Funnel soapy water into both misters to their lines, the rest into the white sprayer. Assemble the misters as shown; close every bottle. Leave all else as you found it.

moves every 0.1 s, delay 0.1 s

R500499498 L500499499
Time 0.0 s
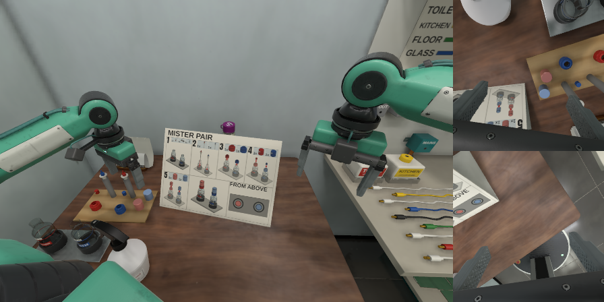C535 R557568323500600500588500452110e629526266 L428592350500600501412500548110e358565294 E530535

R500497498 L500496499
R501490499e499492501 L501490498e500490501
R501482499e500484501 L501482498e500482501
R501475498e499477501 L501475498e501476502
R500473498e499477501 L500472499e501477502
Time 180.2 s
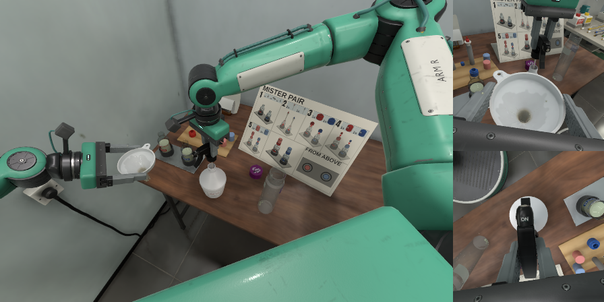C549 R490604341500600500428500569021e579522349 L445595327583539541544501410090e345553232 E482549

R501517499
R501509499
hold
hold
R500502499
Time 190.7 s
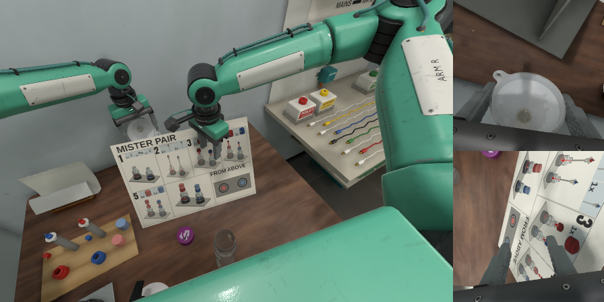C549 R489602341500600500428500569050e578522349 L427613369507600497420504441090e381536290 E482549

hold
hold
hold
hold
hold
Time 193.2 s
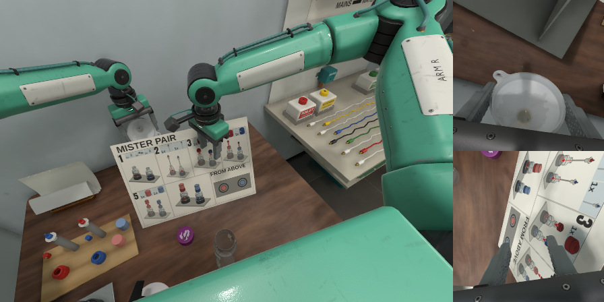C549 R489602341500600500428500569050e578522349 L427613369507600497420504441090e381536290 E482549

L499514502501500501500
L497528505502500501500e506515507
L497536506502500501500e508519509
L496534507502500502500e507518506
L493533503
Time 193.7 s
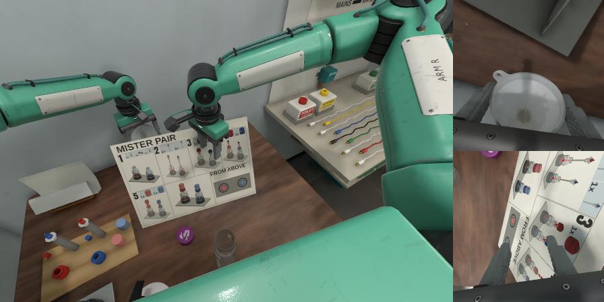C549 R489602341500600500428500569050e578522349 L426624371506600498420504441090e383540292 E482549

L489530499502500501500
L483528493
L480525488
L479525487
L483525489e493513494
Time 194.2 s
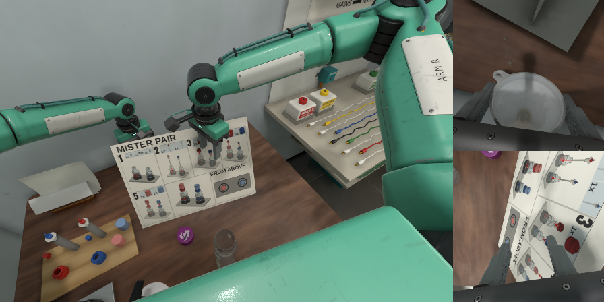C549 R489602341500600500428500569050e579522349 L419640369504600500420504441090e380549291 E482549

L489524493e499512499
L495521497
L499517498
L500511499500500500520
L501506499
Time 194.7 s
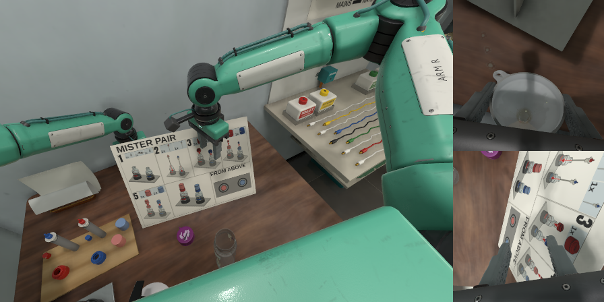C549 R489602341500600500428500569050e578522349 L414651367504600500420503441090e379555289 E482549

hold
hold
L500496499
L501484499
L503472501
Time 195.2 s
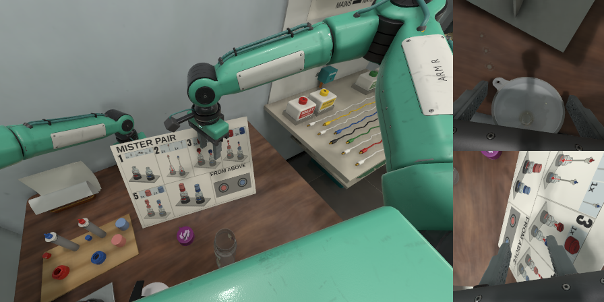C549 R489602341500600500428500569050e578522349 L415651367504600500420503441110e379556289 E482549

L509467504e504484504
L516470507e510486509
L521472510e515489512
L522473511e516490512
L519472506
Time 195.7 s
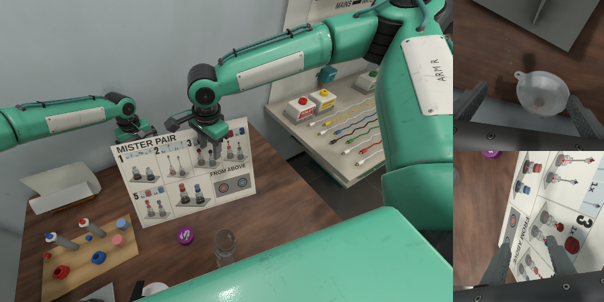C549 R489602341500600500428500569050e578522349 L421636371504600500420504441110e381548291 E482549

L513469501
L508466495
L506464492
L505464491e497480495
L504466492e498480495
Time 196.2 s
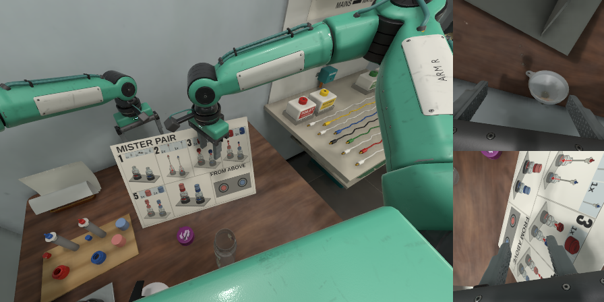C549 R489602341500600500428500569050e579522349 L427619370504600500420504441110e382540291 E482549

L502478494
hold
hold
hold
hold
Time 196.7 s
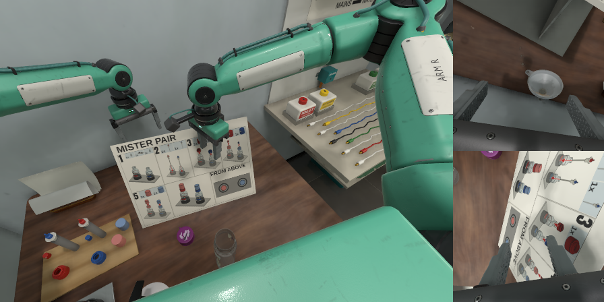C549 R489602341500600500428500569050e578522349 L428612369504600500420504441110e381534290 E482549

B500500501
B498499507
B495499516
B492498526
B489497534
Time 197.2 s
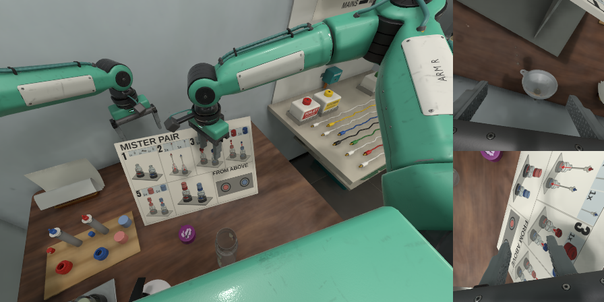C549 R489602341500600500428500569050e579522348 L428612369504600500420503441110e381534291 E482549

B487495542
B485495550
B483494558
B480494564
B479493570
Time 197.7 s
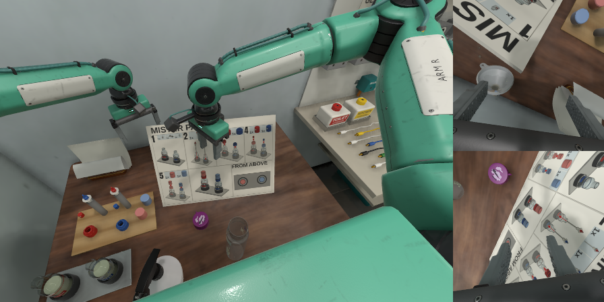C549 R489602341500600500428500569050e581522347 L428612369504600500420504441110e382534293 E482549

B478492574
B477491579
B475491582
B475491585
B474491586
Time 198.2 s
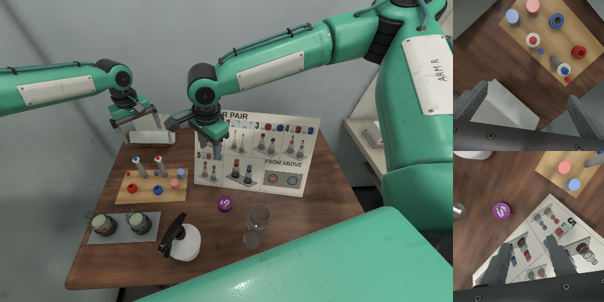C549 R489602341500600500428500569050e582522347 L428612369504600500420504441110e382534294 E482549

B474491586
B474491585
B476491582
B477491580
B478492576
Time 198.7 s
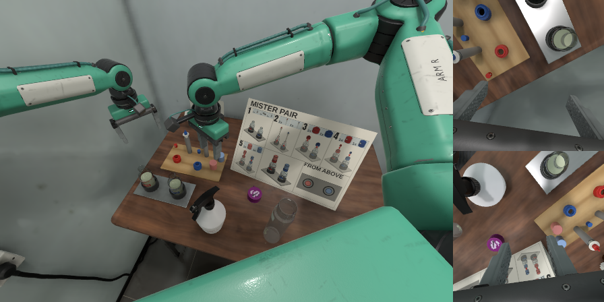C549 R489602341500600500428500569050e582522348 L428612369505600500420504441110e382534294 E482549

B478493571
B480494564
B482494558
B485495552
B487495544
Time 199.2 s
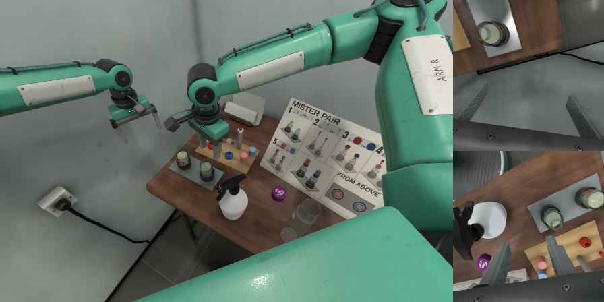C549 R489602341500600500428500569050e581522349 L428612369505600500420504441110e382534293 E482549

B490496535
B492497527
B495499518
hold
hold
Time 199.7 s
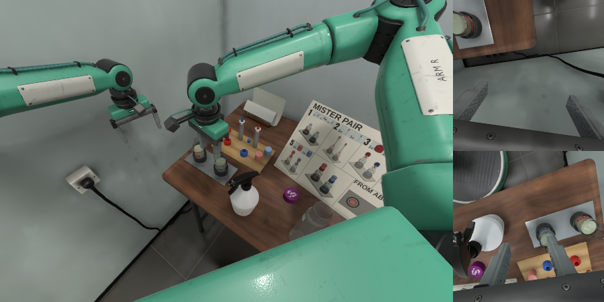C549 R489602341500600500428500569050e579522349 L428612369504600500420504441110e381534290 E482549

hold
hold
hold
hold
hold
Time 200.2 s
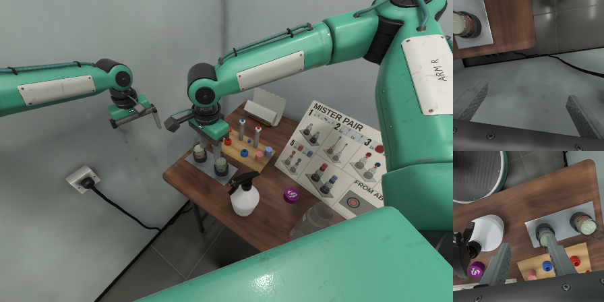C549 R489602341500600500428500569050e578522349 L428612369504600500420504441110e381534290 E482549

hold
hold
hold
hold
hold
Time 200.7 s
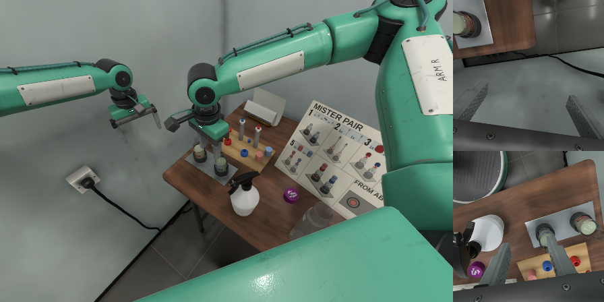C549 R489602341500600500428500569050e578522349 L428612369504600500420504441110e381534290 E482549

R509504518500500500492
R517508536
R522510546
R521510546e514511499
R521510545e511509499
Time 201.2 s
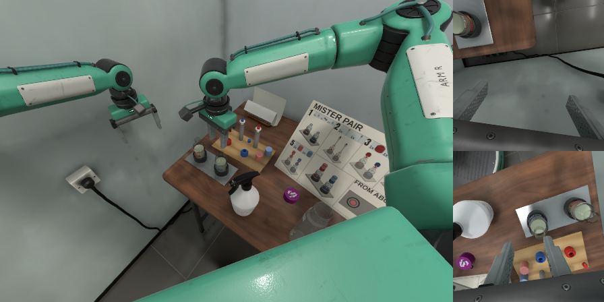C549 R495605356500600499428500569042e584526348 L428612369504600500420504441110e381534289 E482549

R520509545
R520510544
R521510544
R521510545501500499500
R520510545e497511503
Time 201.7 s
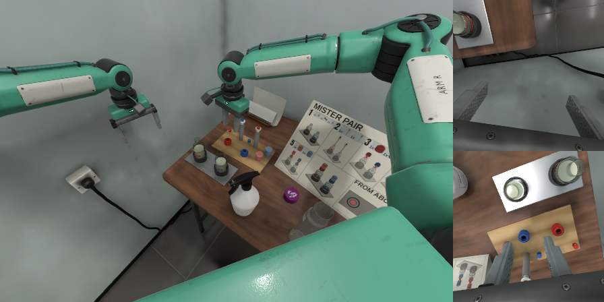C549 R506611380500600499428500569042e590532348 L428612369504600500420504441110e381534289 E482549

R520509544e495509503
R520509545e492510504
R520509544e490514505
R519509542e488513505
R512506525
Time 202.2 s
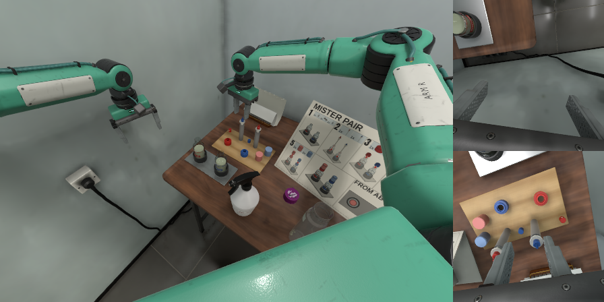C549 R516616404500600499428501569042e588537350 L428612369504600500420504441110e381534289 E482549

R504501509
R499498499
hold
hold
hold
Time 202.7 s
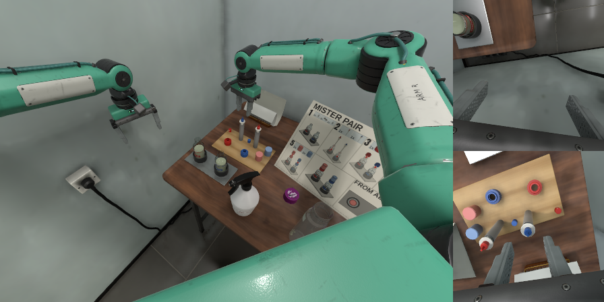C549 R517617409500600500428500569042e586539350 L428612369504600500420504441110e381534289 E482549

hold
R499499498
hold
hold
hold
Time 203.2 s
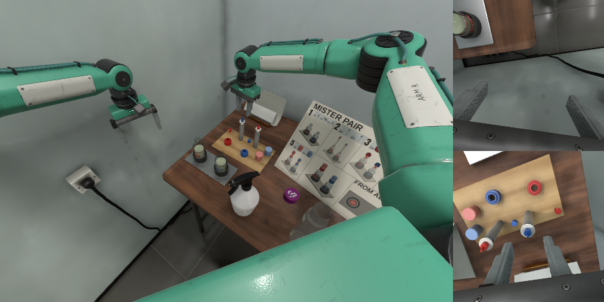C549 R517618409500600500428500569042e586539350 L428612369504600500420504441110e381534289 E482549

R499499499
hold
hold
R499511497
R497522495
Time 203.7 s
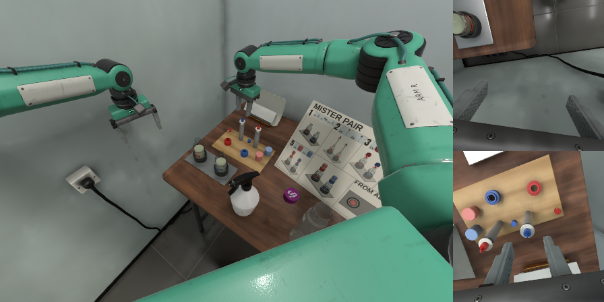C549 R517618409500600500428500569042e586539350 L428612369504600500420504441110e381534289 E482549

R497526495
R499520497
R500512498
R500505498
R500500499
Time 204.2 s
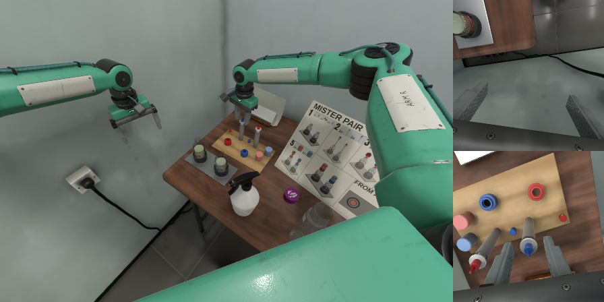C549 R516629408500600500428500569042e585545351 L428612369504600500420504441110e381534289 E482549

hold
R500499499501500500496
hold
R500498499500500500496
hold
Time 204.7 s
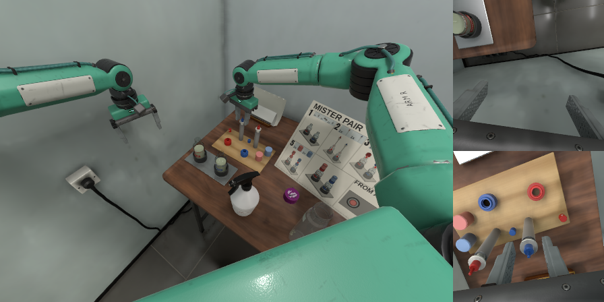C549 R516629408500600500428500569034e585545351 L428612369504600500420504441110e381534289 E482549

R499499499500500500496
hold
R500499499500500500496
hold
R500499498500500500496
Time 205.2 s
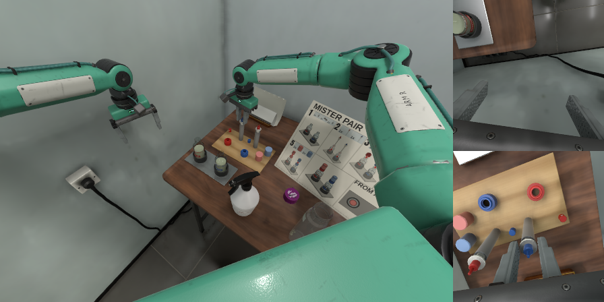C549 R516629408500600500428500569026e585545351 L428612369504600500420504441110e381534289 E482549

R500499498
R500499499500500500496
hold
R500499499500500500496
hold
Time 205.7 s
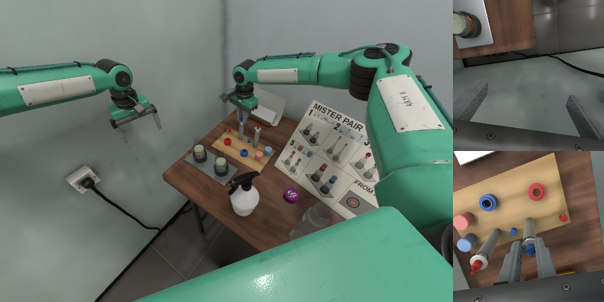C549 R516629408500600500428500569018e585545351 L428612369504600500420504441110e381534290 E482549

R500490499501500500496e498494500
R500471499e500485499
R499455499500500500497e500479498
R499450498
R499453497500500500497
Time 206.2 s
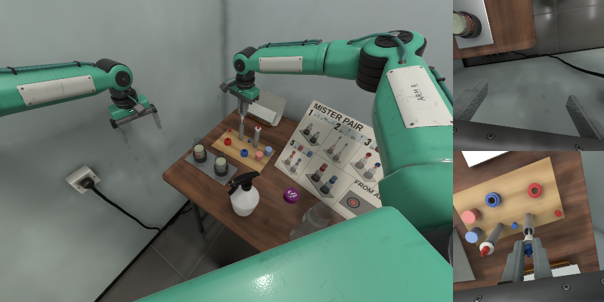C549 R516616408500600500428500569012e586539350 L428612369504600500420504441110e381534289 E482549

R498456495500500500497
R494465487
R488476475e500485497
R483485464500500500497
R480491459
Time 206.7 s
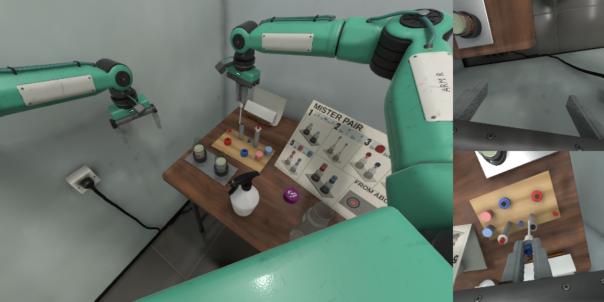C549 R513598400500600500428500569012e589530348 L428612369504600500420504441110e381534289 E482549

R479493457
R479494457e497492499
R479494457e494492500
R479494456e493492500
R479493456e490492501
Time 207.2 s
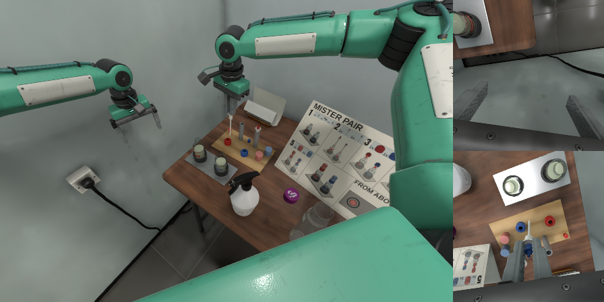C549 R503595378500600501428500569012e589525347 L428612369504600500420504441110e381534289 E482549

R479493456e488491501
R484494466
R492497482
hold
hold
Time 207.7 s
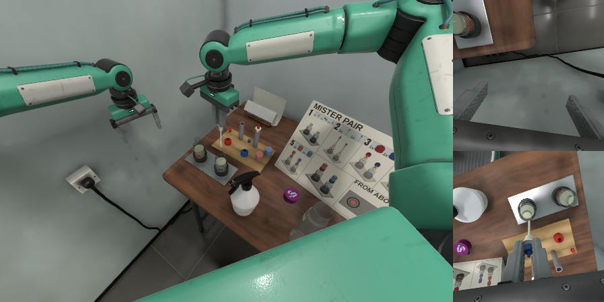C549 R496593363500600501428500569012e586520347 L428612369504600500420504441110e381534290 E482549

hold
hold
hold
hold
R500499499
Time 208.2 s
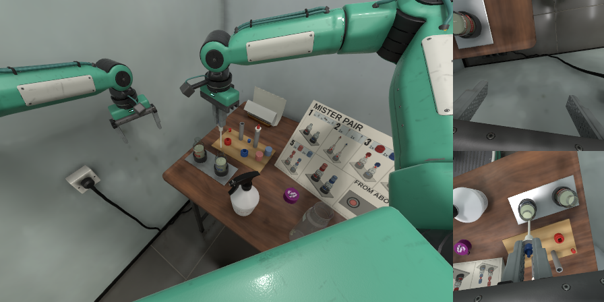C549 R496593363500600500428500569012e586521347 L428612369504600500420504441110e381534290 E482549

hold
hold
hold
hold
hold
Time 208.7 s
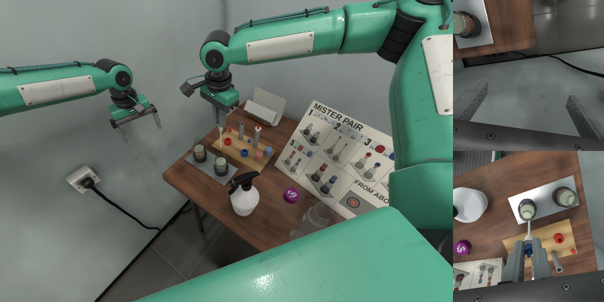C549 R496593363500600500428500569012e586521347 L428612369504600500420504441110e381534290 E482549

hold
hold
hold
hold
hold
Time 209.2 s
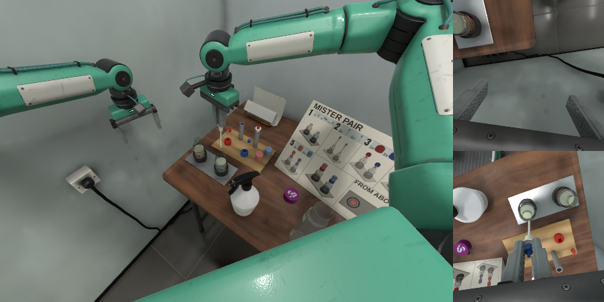C549 R496593363500600500428500569012e586521347 L428612369504600500420504441110e381534290 E482549

hold
R499510496
R499523494
R499533495
R500537498e494516506
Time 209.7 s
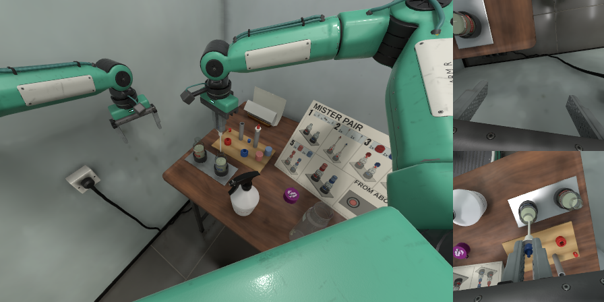C549 R495600362500600500428500569012e585523348 L428612369504600500420504441110e381534290 E482549

R500538498
R500535498
R501529498
R501523499
R500518499
